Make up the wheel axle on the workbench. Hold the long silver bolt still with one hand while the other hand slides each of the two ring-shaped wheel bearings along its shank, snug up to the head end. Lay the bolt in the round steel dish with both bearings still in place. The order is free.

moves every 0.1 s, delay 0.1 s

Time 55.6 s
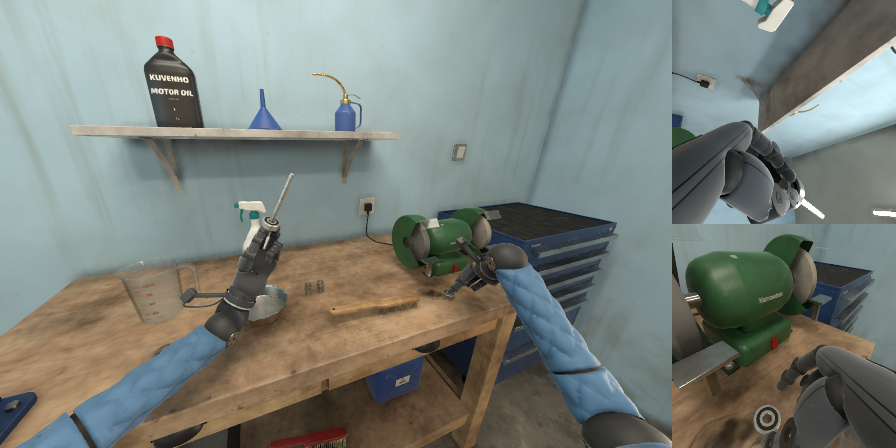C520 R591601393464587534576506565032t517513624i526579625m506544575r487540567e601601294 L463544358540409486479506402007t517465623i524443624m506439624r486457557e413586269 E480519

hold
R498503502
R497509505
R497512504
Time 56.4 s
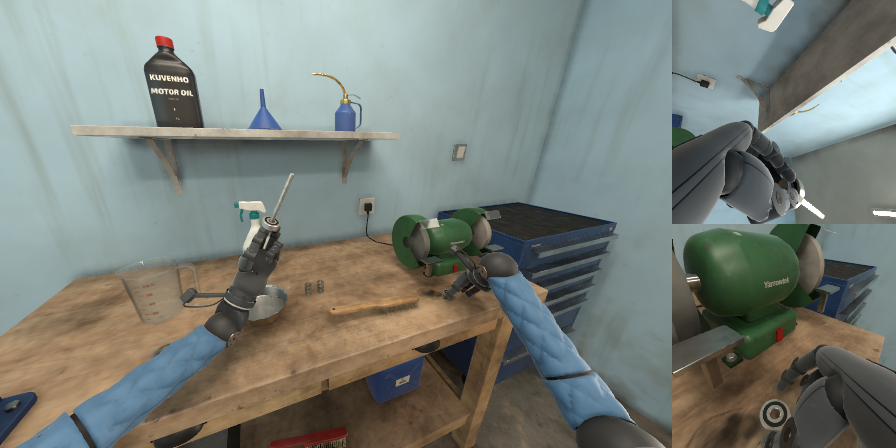C520 R590609396464587534576506565032t517513624i526579625m506544575r487540567e599603293 L463544358540409486479506402007t517465623i524443624m506439624r486457557e413586269 E480519

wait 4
R500499499
Rt500499500
hold
hold
Rt500505500i500495500
hold
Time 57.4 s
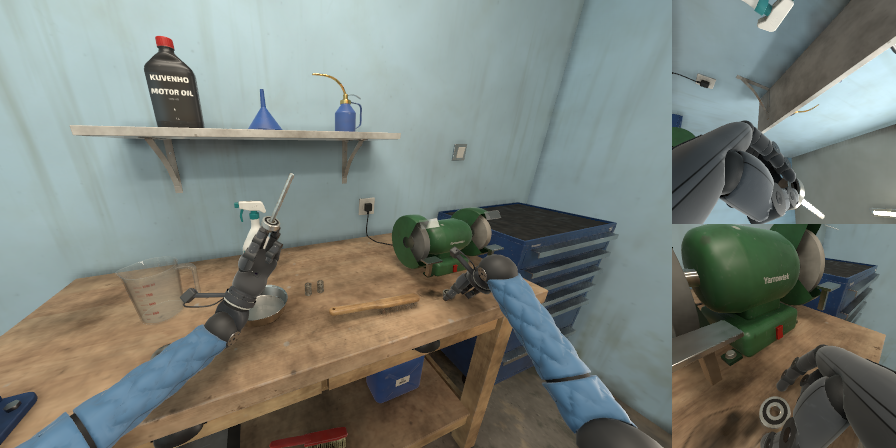C520 R590610396464587534576506565032t517513624i526579625m506544575r487540567e599603293 L463544358540409486479506402007t517465623i524443624m506439624r486457557e413586269 E480519

Ri500494500
Rt500505500i500494500
Ri499494500
R500499499500500500500t499504500i499494500
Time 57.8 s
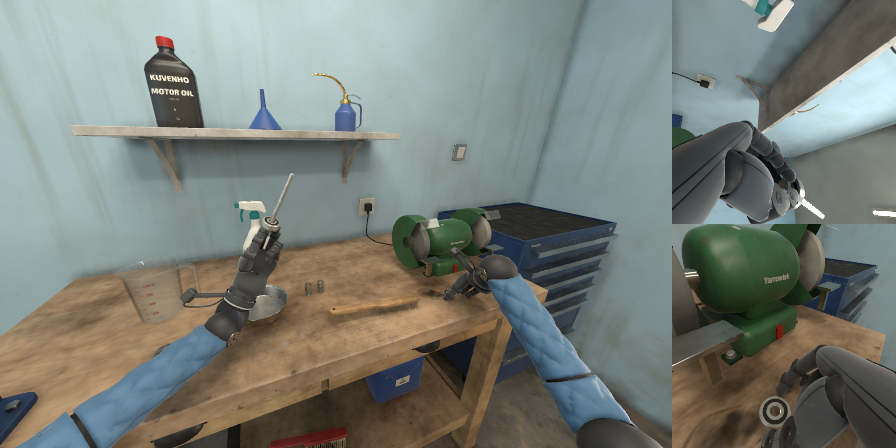C520 R590610395463587534576506565026t517516624i526573625m506544575r487540567e599603293 L463544358540409486479506402007t517465623i524443624m506439624r486457557e414586269 E480519

Rt499505500i499494500
Rt499505500i499494500
Rt499506500i499493500
Rt500504499i500496499
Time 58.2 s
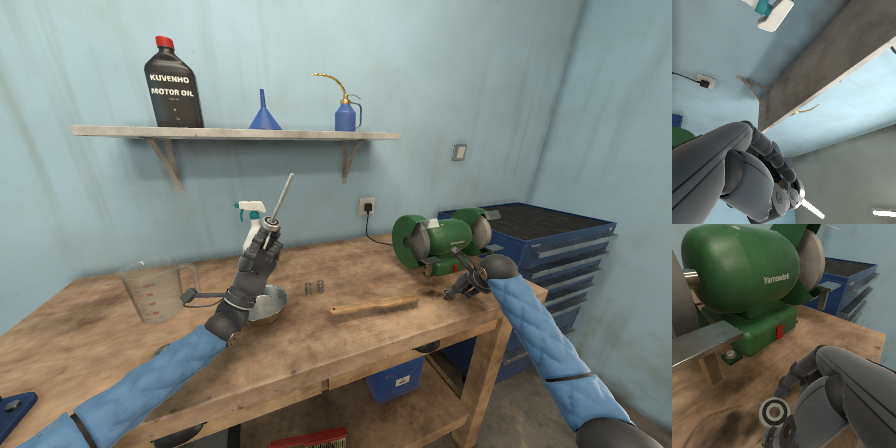C520 R590610396463587534576507565021t517518624i525566626m506544575r487540567e599603293 L463544358540409486479506402007t517465623i524443624m506439624r486457557e414586269 E480519

Rt500508498i499492497m500500498r500500498
Rt500512498i499489496m500500497r500500497
Rt500513498
Rm500500497r500500497
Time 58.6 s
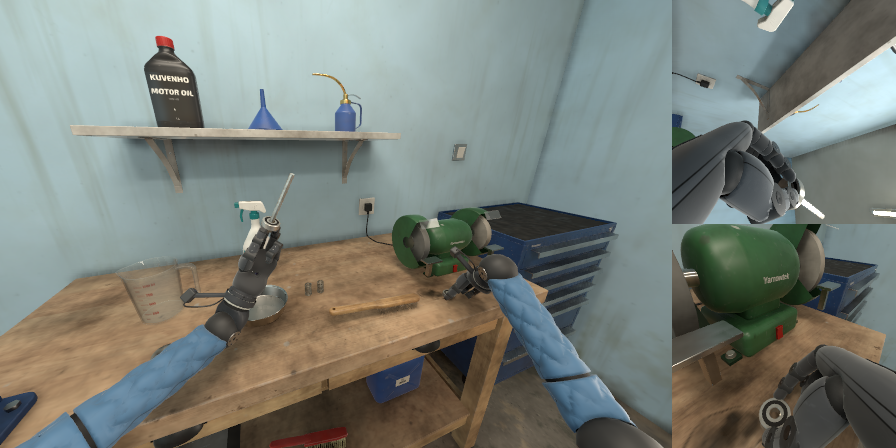C520 R590610396463587534576507565020t517518624i525564625m506544573r487540565e599603293 L463544358540409486479506402007t517465623i524443624m506439624r486457557e414586269 E480519

Rm500500497r500500497
Ri499490497m500500497
Rm500500497r500500497
R499495499
R499487498m500500497r500500497
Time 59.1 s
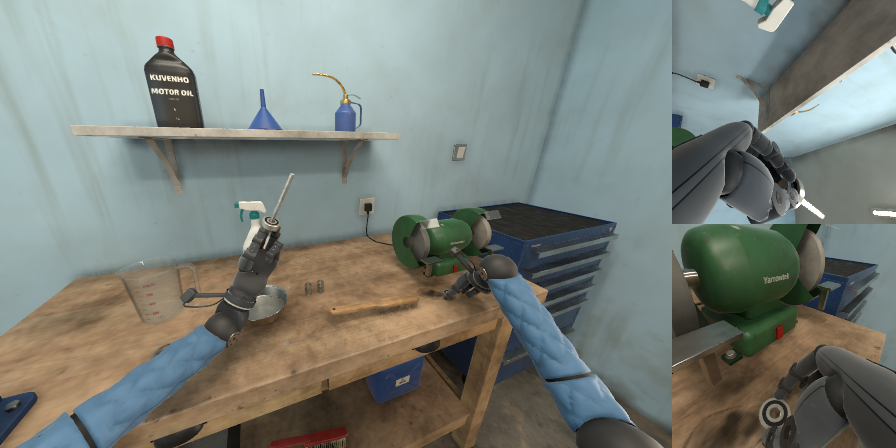C520 R590610396463587534576507565019t517518624i525564625m506544569r487540561e599603293 L463544358540409486479506402007t517465623i524443624m506439624r486457557e414586269 E480519

R499475498t502511498i500491497m500500497r500501497
R498462497501499499500t503508499i500494498m500500497r500501498
R492456493503496496500t503507500i500495499m500500499r500501500
R483454486507492492500m500500501 Lt502478492m500514494
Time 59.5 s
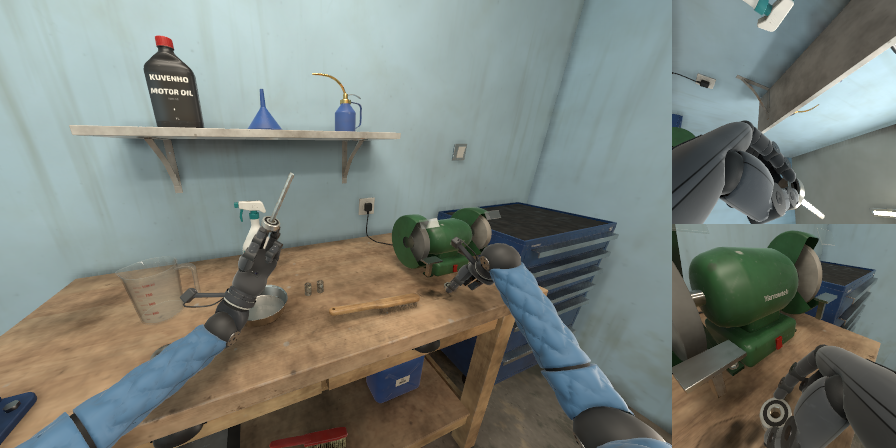C520 R590600395464587534576506565019t516519623i525565625m506544565r487541557e599600296 L463544358540409486479506402007t517465623i524443624m506439624r486457557e413586269 E480519

R474456479510489488500m500500502r500500502
R469459475511487486500i499493498
R468461474511486485500t500507499i499492498
R467462474512486485500t500509498i499491497m500500499r500501499e509492500
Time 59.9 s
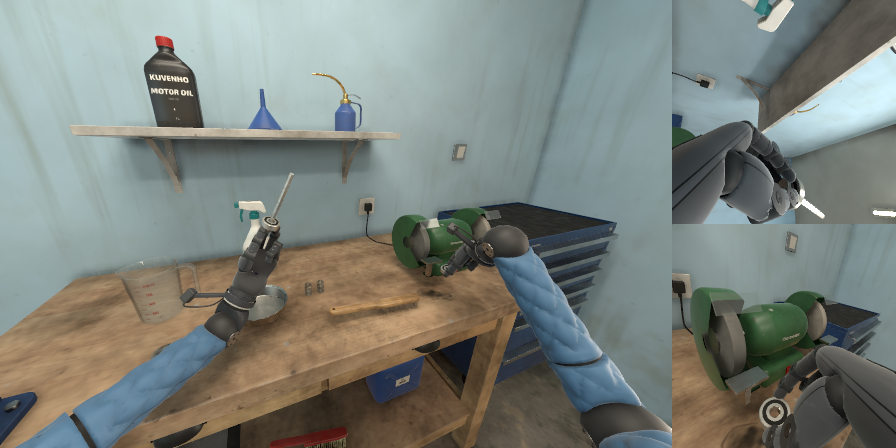C520 R580582388473587541564485575019t517519624i525565625m506544567r487541559e602597296 L463544358540409486479506402007t517465623i524443624m506439624r486457557e413586269 E480519

R467462475512485485500t501510498i499490497m500501498r500501498 Lt502479492i500508497
R467462475512485485500t502511498i499489497
R467462475511485486500t502512498i499489497m500501498
R466462476510485487500r500500499
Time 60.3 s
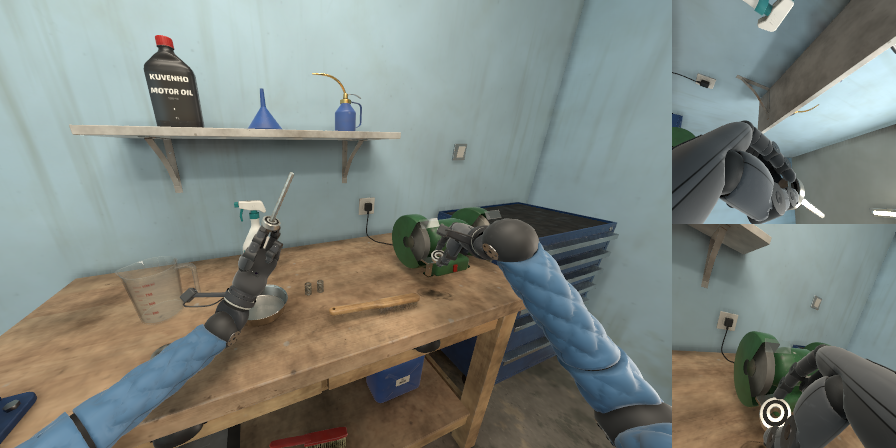C520 R566565377483584552540458581019t516519624i525564625m506545565r487542558e606593297 L463544358540409486479506402007t517465623i524443624m506439624r486457557e413586269 E480519

R465462478509484488500t502512498
R464463479508484490500
R464463481506484492500 Lt502480492i500507497
R463463484504484494500 Li500507497
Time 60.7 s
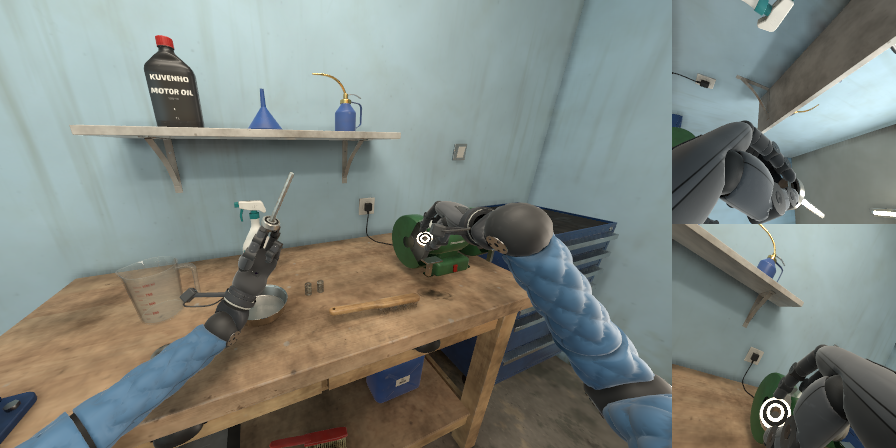C520 R551549368485579560511441580019t516519624i525565625m506545564r486542557e604585303 L463544358540409486479506402007t517465623i524443624m506439624r486457557e413586269 E480519

R461463487502483495500 Lm500513494
R460464489500483497500t503510498i499490497 Li500508497
R460465491498483499500t503511498i499489497 Lt502479492m500514493
R459466494495483501500i499490497 Lt502478491i500509497
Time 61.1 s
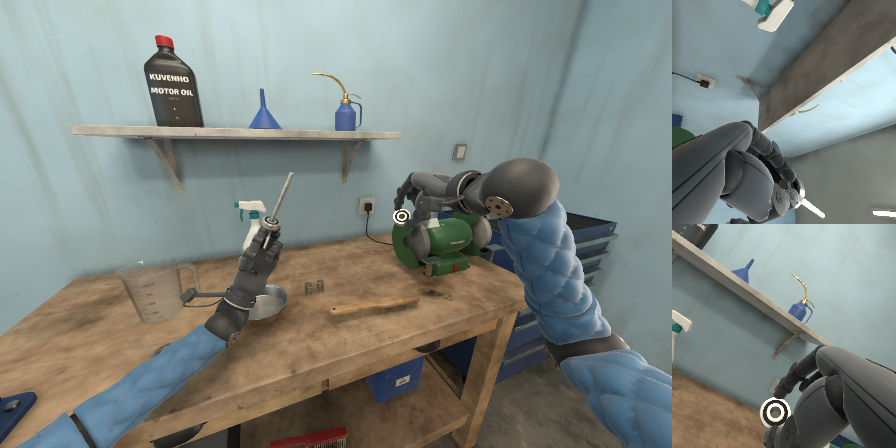C520 R534534362477578558486439578019t517519624i525565625m506545564r486542557e594574314 L463544358540409486479506402007t517465623i524443624m506439624r486457557e413586269 E480519

R458466497493483503500t502512498i499489497 Li500509497
R457467499491484504500 Li500509497
R457468500490484505500
R457468501490483505500
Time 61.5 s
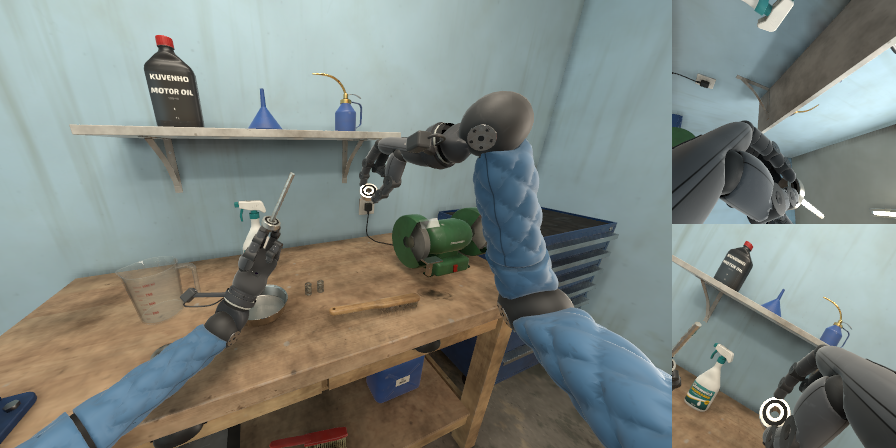C520 R515520361462583541468447578019t517519624i525564625m506545564r486542557e577561322 L463544358540409486479506402007t517465623i524443624m506439624r486457557e414586269 E480519

R458471499491485504500
R460476495493488504500
R467485490496492503500
R477494486t501511498i499490497
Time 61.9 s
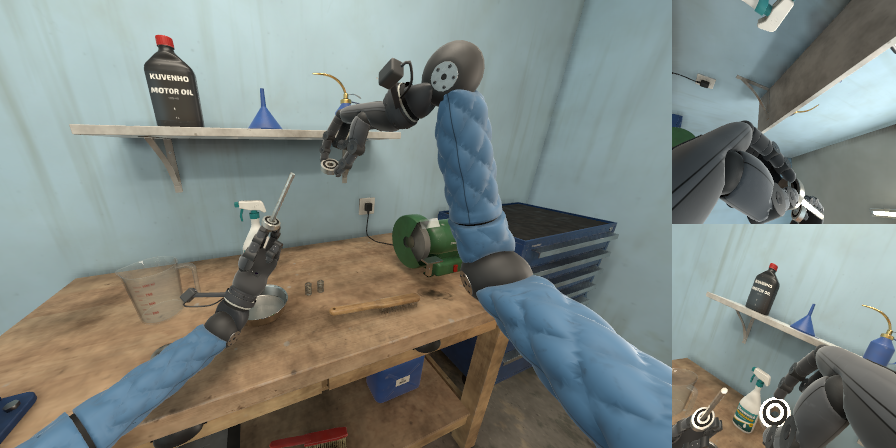C520 R496508360450585518453456576019t517519624i525564625m506545564r486542557e561549324 L463544358540409486479506402007t517465623i524443624m506439624r486457557e414586269 E480519

R486498488500499501500t501510499i499491498
R495499493t501506499i499495498
R499500497m500499502r500500502
hold
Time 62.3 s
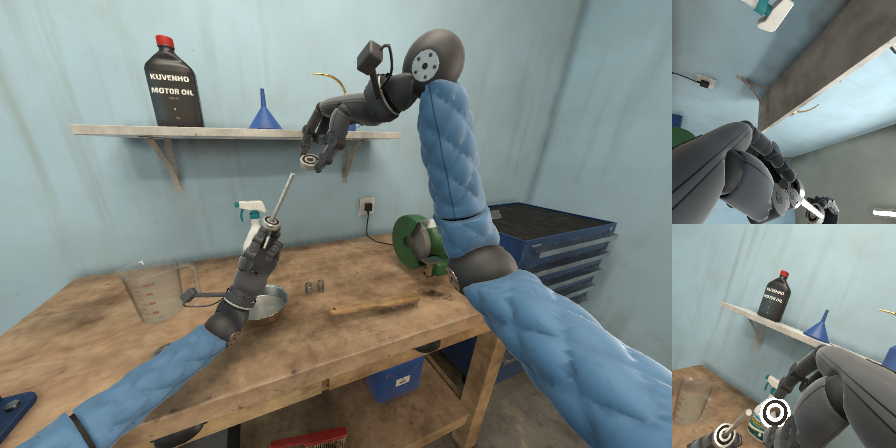C520 R489506356448584515451456575020t517519624i525565625m506545564r486542557e557548324 L463544358540409486479506402007t517465623i524443624m506439624r486457557e414586269 E480519

Rm500499503r500499502
hold
R499498498
R494496494501502498500
R489495488503503497500
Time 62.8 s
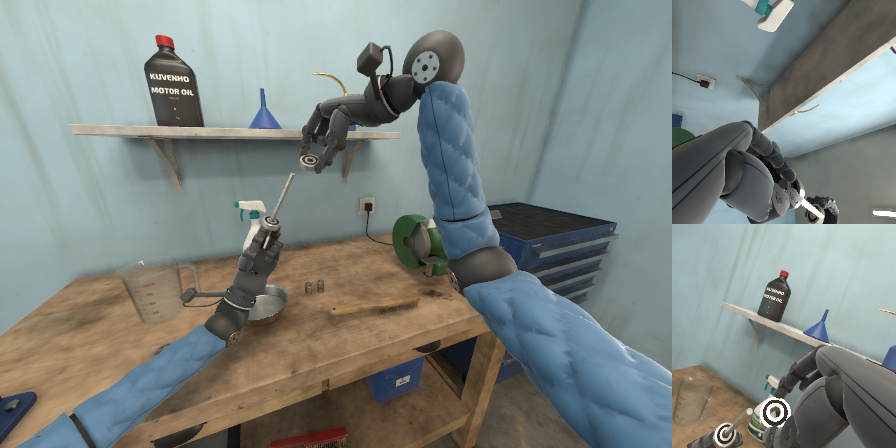C520 R489507356448584515451456575019t517519623i525565625m506544567r487542559e556548324 L463544358540409486479506402007t517465623i524443624m506439624r486457557e414586269 E480519

R487495486503502497500
R488495488503502497500
R491498493
R495502496
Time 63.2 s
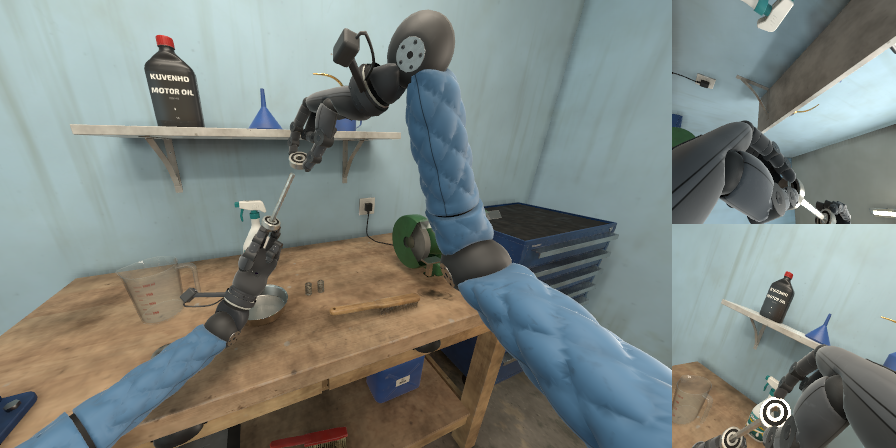C520 R484505351453586521452455575019t517519623i525565625m506544567r487541559e553545324 L463544358540409486479506402007t517465623i524443624m506439624r486457557e414586269 E480519

R497504499
R497504500
R497504500
R497504499
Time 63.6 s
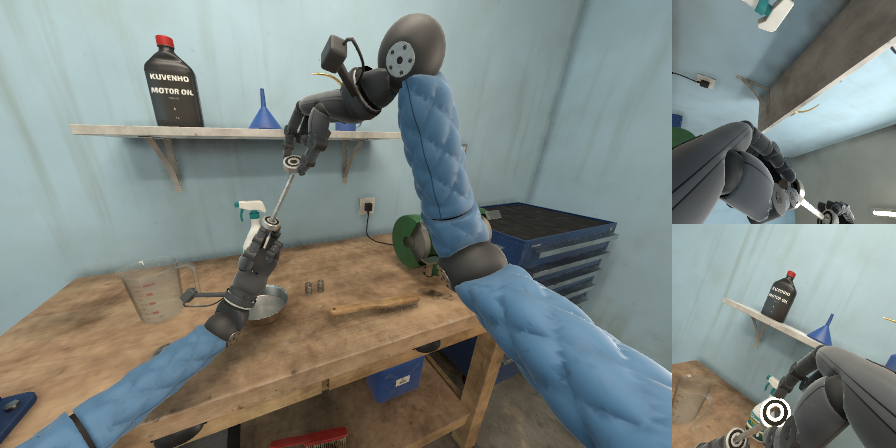C520 R482507351453586521452455575019t517519623i525565625m506544567r487541559e552546324 L463544358540409486479506402007t517465623i524443624m506439624r486457557e414586269 E480519

R498503499
R499502500
R500501501
R501500501
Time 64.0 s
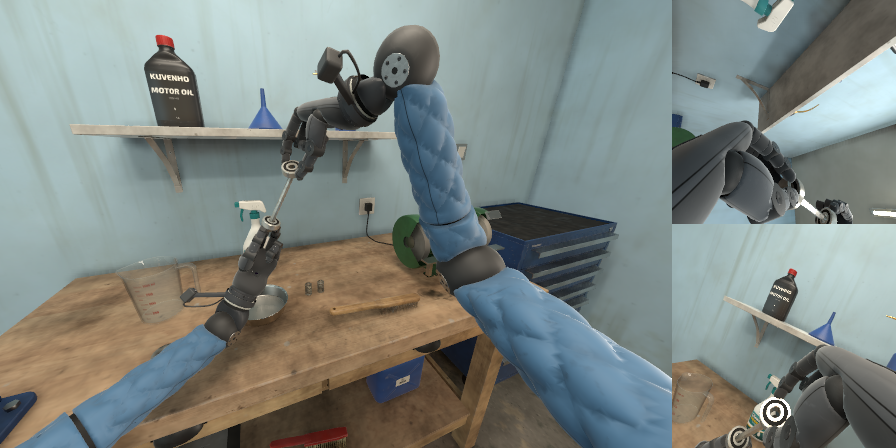C520 R481509352453586521452455575019t517519623i525565625m506544567r487541559e552548324 L463544358540409486479506402007t517465623i524443624m506439624r486457557e414586269 E480519

R502499500
R503499500
R503500501498498502500
R502500502495496505500
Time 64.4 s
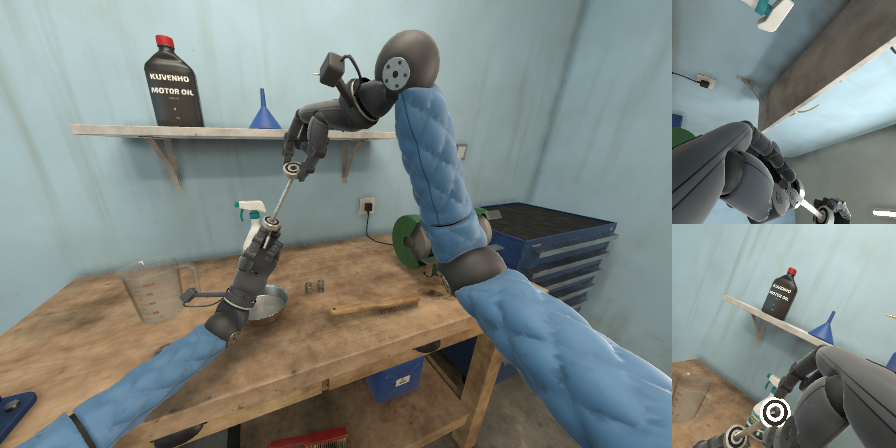C520 R482510353453586521452455575019t517519623i525565625m506544567r487541559e553548324 L463544358540409486479506402007t517465623i524443624m506439624r486457557e414586269 E480519

R502500503493495508500
R502500502491494509500
R502501502490493510500
R501502502490492510500
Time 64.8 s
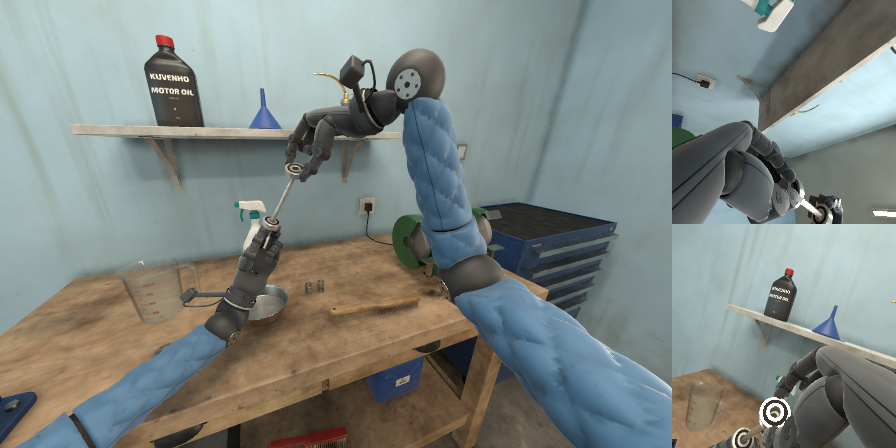C520 R483510354443582508451458576019t517519623i525565625m506544567r487541559e553552324 L463544358540409486479506402007t517465623i524443624m506439624r486457557e414586269 E480519

R500502501491493510500
R499502500492494509500
R498502500494495507500
R498501499496497504500
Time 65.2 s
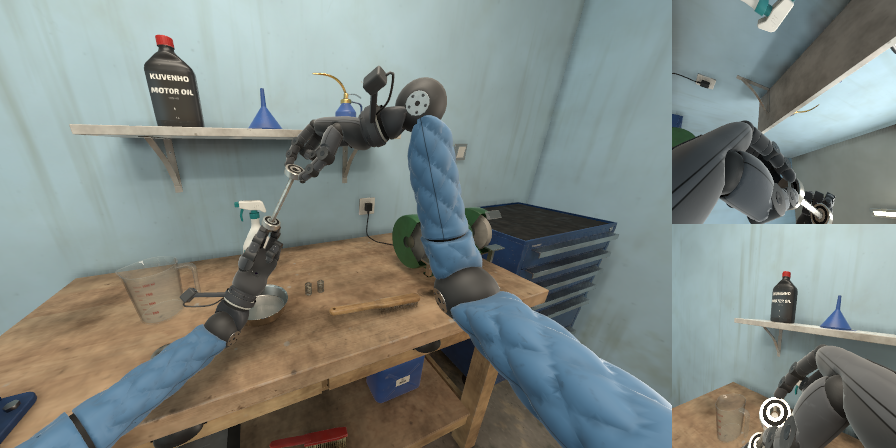C520 R482511354432572491448461576019t517519623i525565625m506544567r487541559e552558324 L463544358540409486479506402007t517465623i524443624m506439624r486457557e414586269 E480519

R499500498498498502500
hold
hold
hold
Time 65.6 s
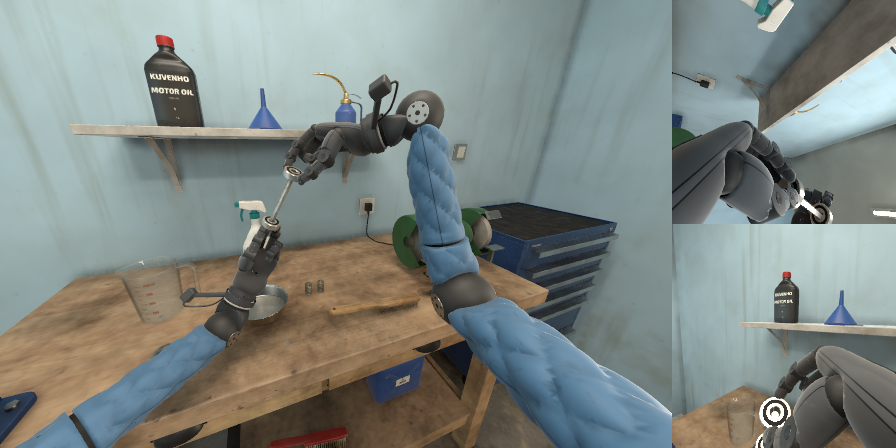C520 R482512354429569485447462576019t517519623i525565625m506544567r487541559e552560324 L463544358540409486479506402007t517465623i524443624m506439624r486457557e414586269 E480519

R495507500
R490516502
R486523503
R485525504
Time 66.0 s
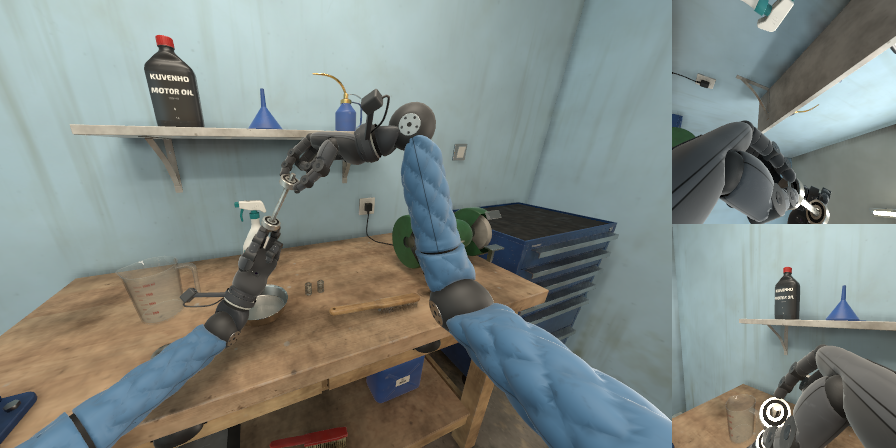C520 R479517356429569485447462576019t517519623i525565625m506544567r487541559e551563323 L463544358540409486479506402007t517465623i524443624m506439624r486457557e414586269 E480519

R485527504
R485526504
R487521503
R490515501
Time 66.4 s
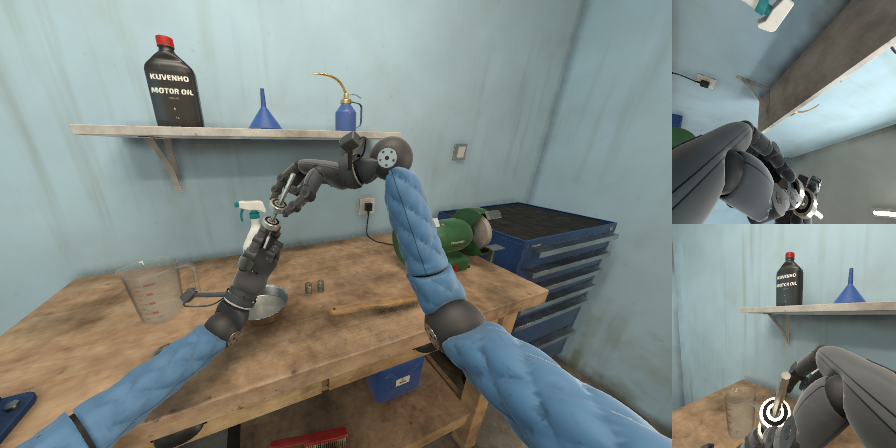C520 R472530358429569485447462576019t517519623i525565625m506544567r487541559e549572321 L463544358540409486479506402007t517465623i524443624m506439624r486457557e414586269 E480519

R493511501
R495509500
R497504499
hold
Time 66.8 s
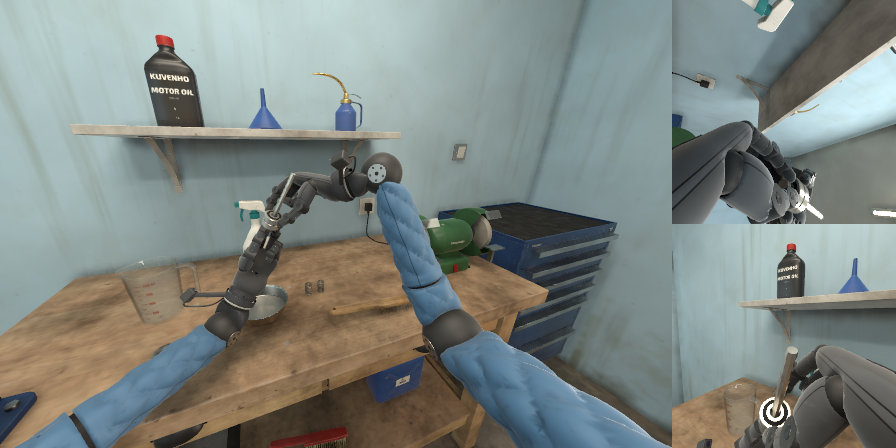C520 R469535359429569485447462576019t517519623i525565625m506544567r487541559e549576320 L463544358540409486479506402007t517465623i524443624m506439624r486457557e414586269 E480519

hold
Rt501505499i499496499r500500501
Rt500502500i500499500
Rt500499500i500501500r500500499
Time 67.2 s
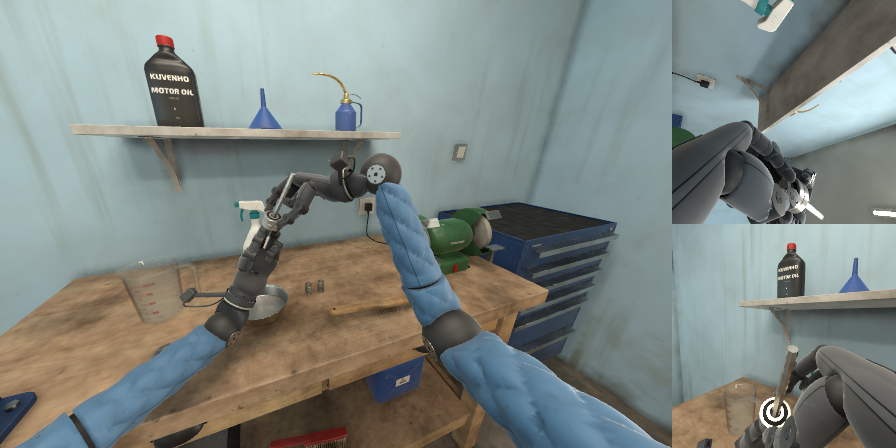C520 R469535359429569485447462576020t517518623i525565625m506544567r487541559e548577320 L463544358540409486479506402007t517465623i524443624m506439624r486457557e414586269 E480519

Rt500499500i500501500r500500499
Rt500498500i500502500
Rt500497500i500502500
Rt500495500i500507500m500500501r500500502
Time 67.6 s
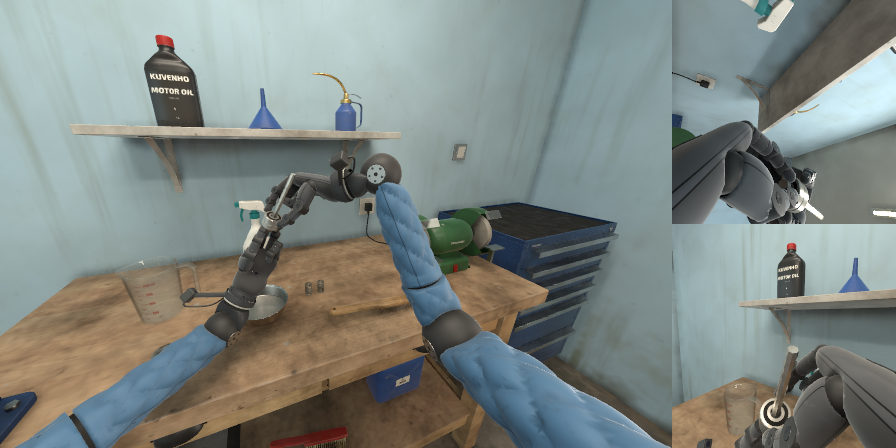C520 R469535359429569485447462576023t517517623i525567625m506544567r487541559e548577320 L463544358540409486479506402007t517465623i524443624m506439624r486457557e414586269 E480519

Rt500497500i501508500m500500504r500499504
Rt500501500m500500506r500499505
Rt500503500r500499505
Rm500500504r500500504
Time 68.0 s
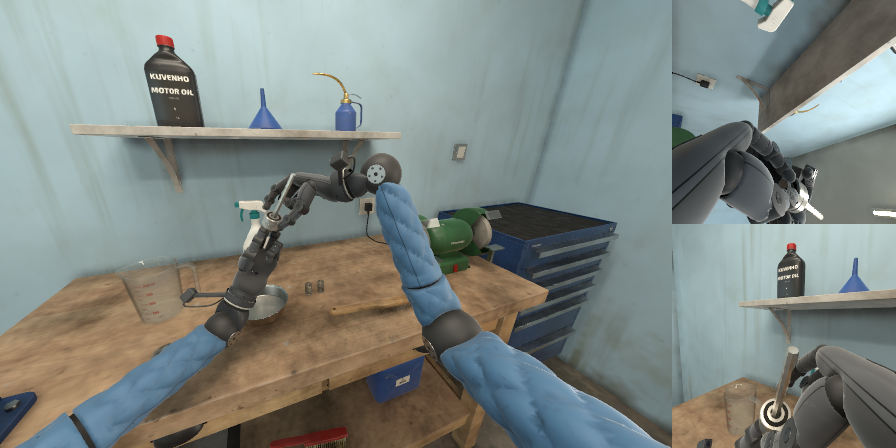C520 R469535359429569485447462576029t517514624i526575625m506544572r487540563e548577320 L463544358540409486479506402007t517465623i524443624m506439624r486457557e414586269 E480519

Ri500501500
hold
hold
R503494498495498503500
R506490498491496507500t500503500i500497500
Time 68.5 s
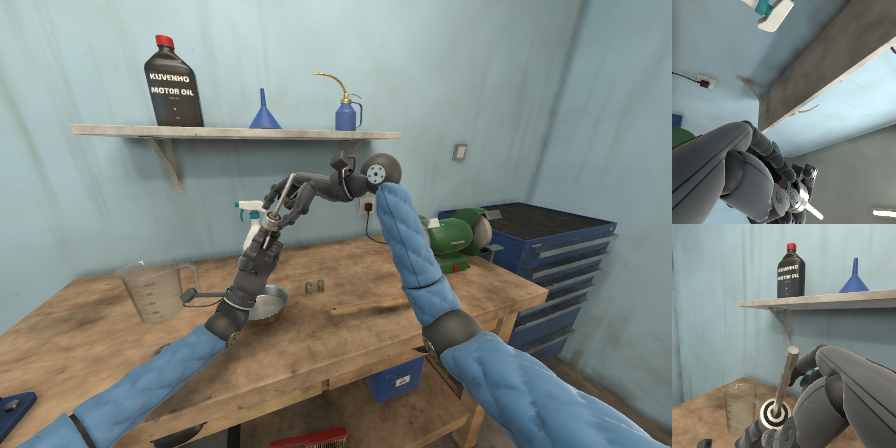C520 R469535359429569485447462576027t517516624i526576625m506544574r487541566e548577320 L463544358540409486479506402007t517465623i524443624m506439624r486457557e414586269 E480519

R506493499487495510500t500508500i499491500e501502499
R504498499484493511500t500506500i500493500e506505499
R502501500483492513500t500506499i500495499e503508498
R501503500483492513500t499500500i500498500e502511497
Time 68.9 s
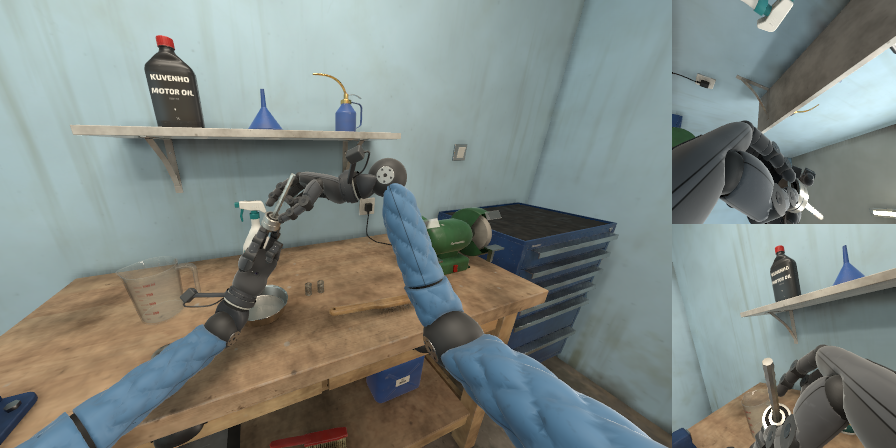C520 R471532358423554467445470578018t517522624i526569625m506544574r487541566e550578320 L463544358540409486479506402007t517465623i524443624m506439624r486457557e414586269 E480519

R500503499483493513500t500503500i500496500e502510497
R500503500483493512500
R500503499487494509500t500504500e499508497
R499502498491496506500t500504500i500496500e504504499 L500498498
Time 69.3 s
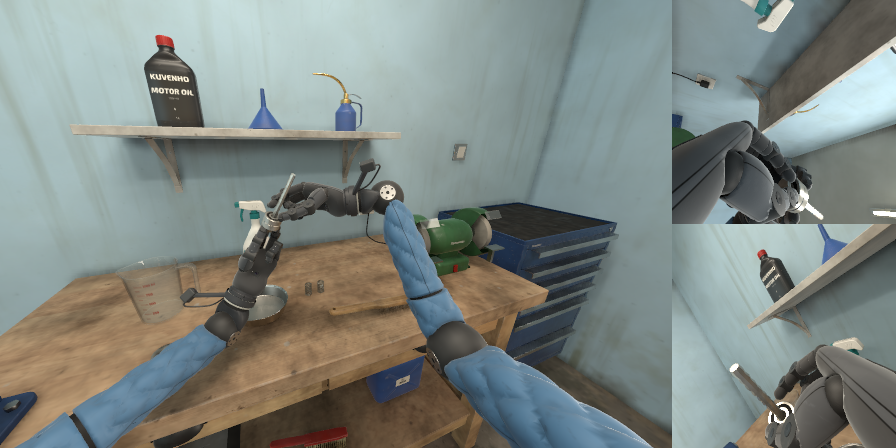C520 R471533358420527447441480578014t517524623i525566625m506544574r487541566e550583318 L463544358540409486479506402007t517465623i524443624m506439624r486457557e414586269 E480519

R500500499495499504500t500504500i500495500
Rt500504500
R500498498500500500500t500504500i500495500
Rt500504500i500495500
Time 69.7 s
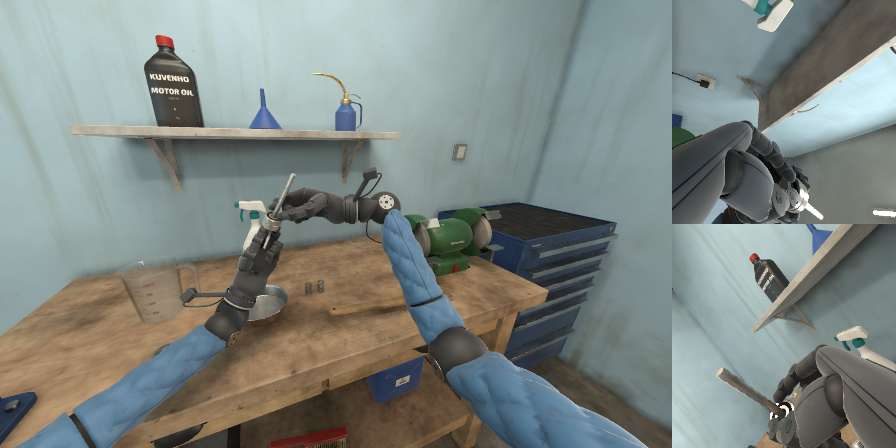C520 R471534358420517442440483578007t517529623i525561625m506544574r487541566e551585317 L463544358540409486479506402007t517465623i524443624m506439624r486457557e414586269 E480519

Rt500504500i500495500
Rt500504500i500495500
Rt500504500i500494500
Rt500502499i500496498
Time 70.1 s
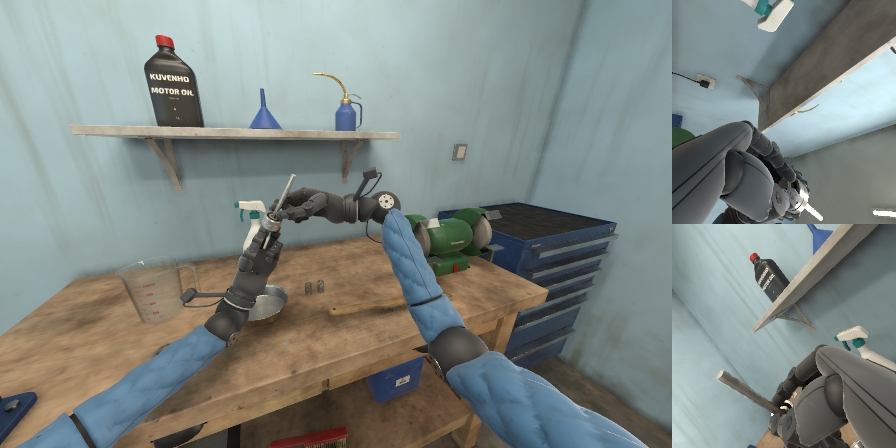C520 R471534358420517442440483578000t517533624i524556625m506544574r487541566e551585317 L463544358540409486479506402007t517465623i524443624m506439624r486457557e414586269 E480519

Rt501509497i499489495m500500498r500500499
Rt502516494i499484492m500500497r500500497
Rt502511497i499492497
Rt502504499i500499500m500500497r500500497 Lt502481493i500504498m500515493
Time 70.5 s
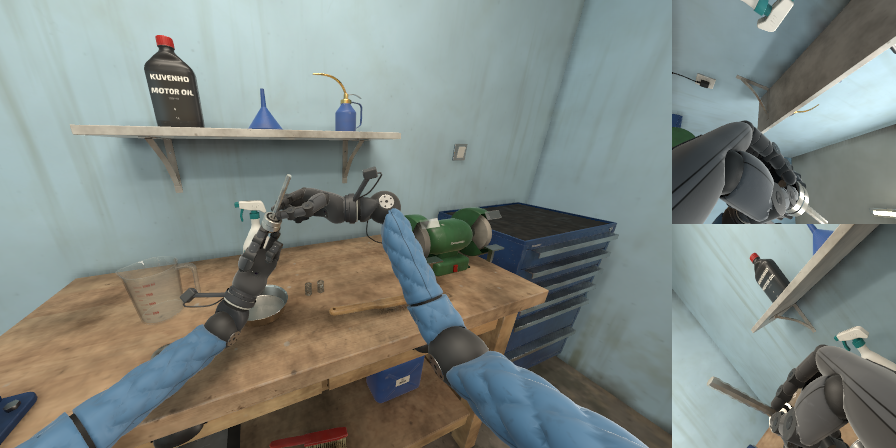C520 R471534358420518442440483578000t516537622i524550623m506544573r487541565e551585317 L463544358540409486479506402004t517463622i524446623m506439624r486457557e414586269 E480519

R499499498t501500500i500501500m500500497r500500497
Rt501501500i500498499m500500497
Rt501500502i500501502m500500505r500500504
Ri500501502
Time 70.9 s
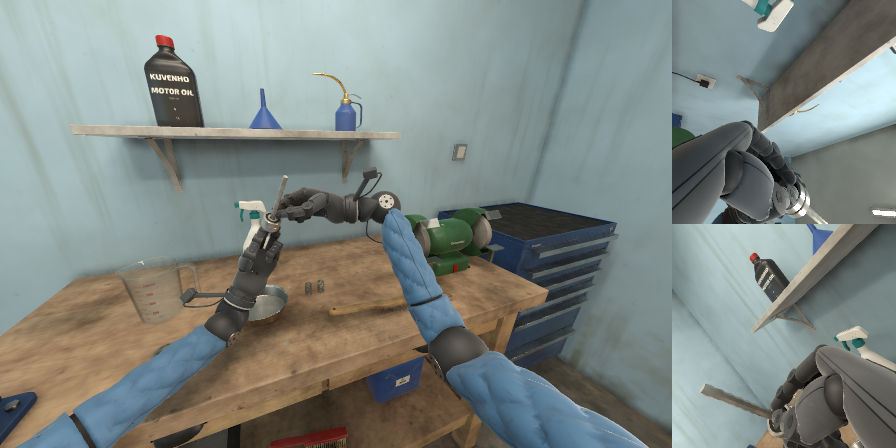C520 R471534358420518442440483578000t516539622i524550623m506544569r487541561e551585317 L463544358540409486479506402003t518463622i524447623m506439624r486457557e414586269 E480519

Rt501495501i501507501r500500505
Rt501487500i501514500
Rt501482500i502518501 Lt499482493m500516492
Rt501485500i501512500
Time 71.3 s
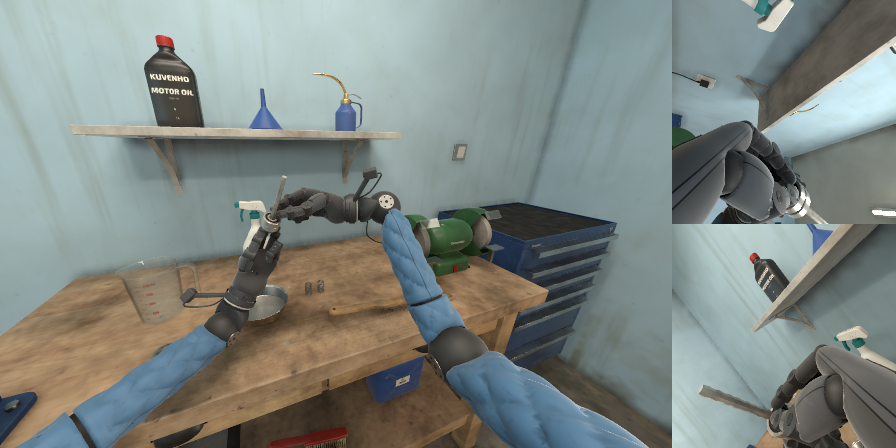C520 R471534358420518442440483578000t517535623i524555625m506544575r487540567e551585317 L463544358540409486479506403003t519462622i524447623m506439624r486457557e414586269 E480519

Rt500495500
Rt499502500
R500498498501500500500
R499498497503501498500
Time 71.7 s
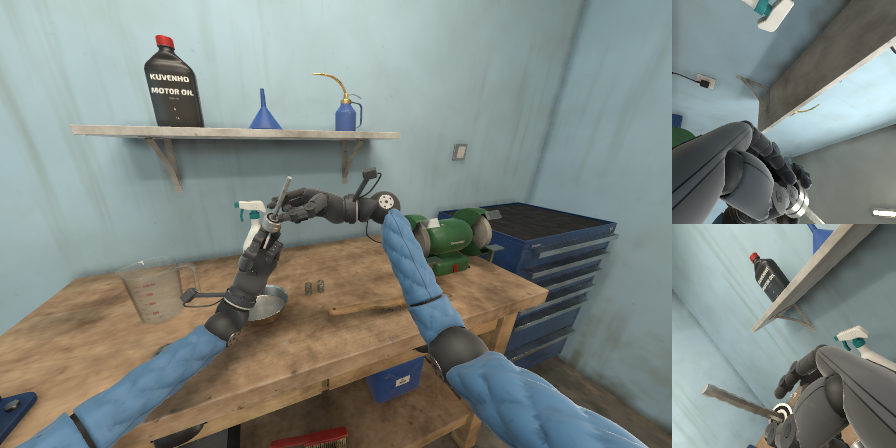C520 R471534358420518442440483578015t517524623i525567625m506544575r487541567e551585317 L463544358540409486479506402003t518463622i524447623m506439624r486457557e414586269 E480519

R498498496505503497500t500501500
R499497495506504497500
R498498494506504496500
R498498494506503496500
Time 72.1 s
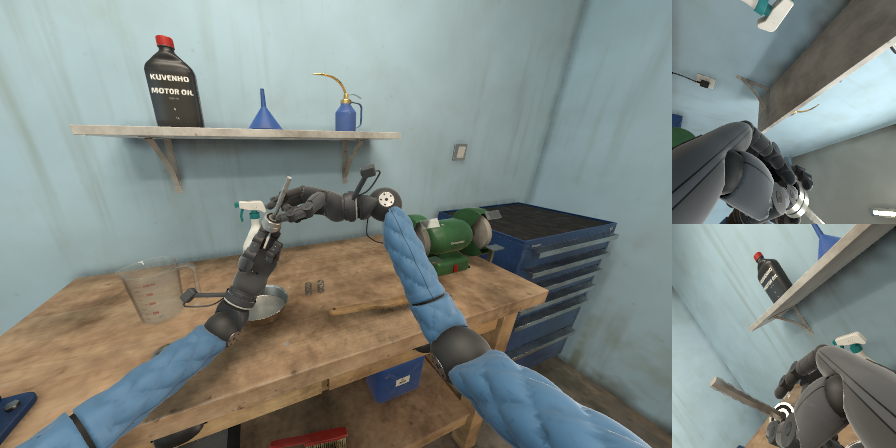C520 R471534357419525447442479579014t516525623i525567625m506544575r487541567e552584318 L463544358540409486479506402003t518463622i524447623m506439624r486457557e414586269 E480519

R498497495505503497500
R499498497503502498500
Li500503499
hold
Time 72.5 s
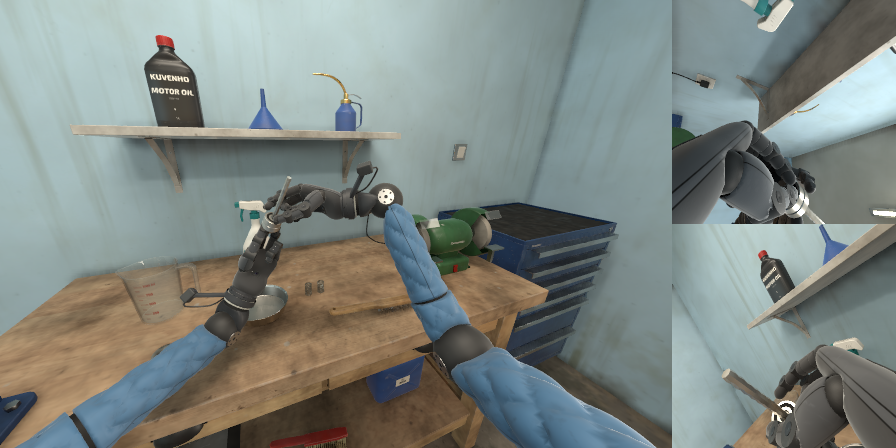C520 R470534356418532452444477580014t516525623i525567625m506544575r487541567e553584318 L463544358540409486479506402003t518463622i524447623m506439624r486457557e414586269 E480519

hold
R501499499t500502500i500498500
Rt501504499i500495499m500500499r500500499
R501499499t500502500i500498500m500499500r500499500 Lt499483493i500502499m500515492
Rt500504500i499495500m500499500
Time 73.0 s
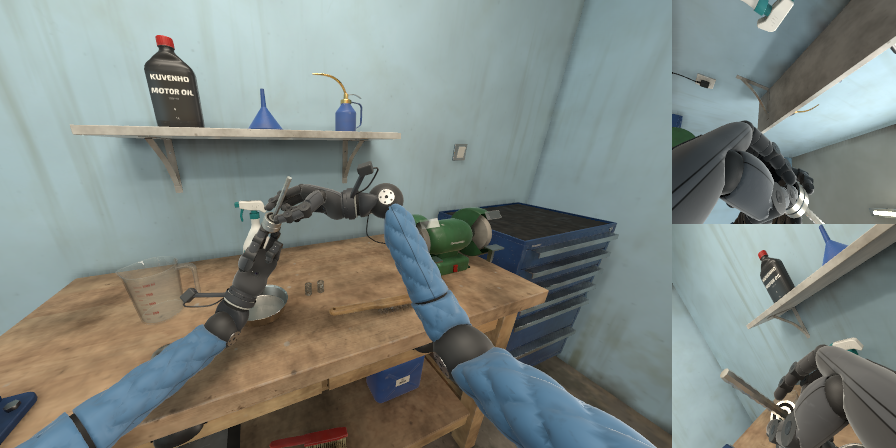C520 R470534356418532452444477580010t517528623i525564625m506544575r487540566e554584318 L463544358540409486479506402004t518463622i524447623m506439624r486457557e414586269 E480519

Rm500500501
Rt500503500i500495500 Lt500482493m500518491
Rt500503500i499495500m500501500r500501500
Rt500504500i500495500 Lt500481492i500503499m500519491
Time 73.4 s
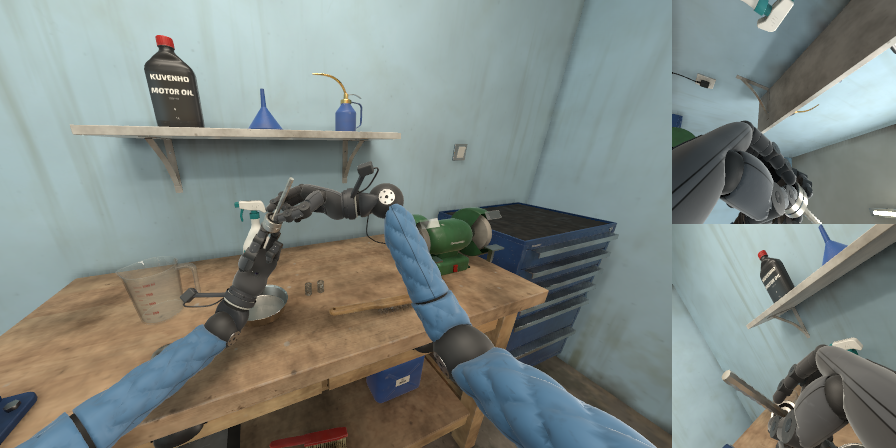C520 R470534356418532452444477580005t517531623i525560625m506544575r487540567e554584318 L463544358540409486479506402004t517462622i524447623m506438624r486457557e414586269 E480519

Ri500495500
Rt500504500i499494500
Rt500499500i499494500
Rt500502500i500498499
